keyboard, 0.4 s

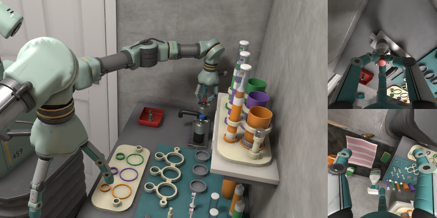R -159 444 434, 0 100 0, 37 0 93, 142, tips 0 -82 147, 71 41 147, -71 41 147. L 232 702 1219, 0 100 0, 85 0 -53, 13, tips 0 13 145, 13 -7 145, -14 -8 146. Base. Camera 841, 3 53 85, 100 -7 0

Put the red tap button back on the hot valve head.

L> a1 f9 z21 index 0 0 1 middle 0 0 -1
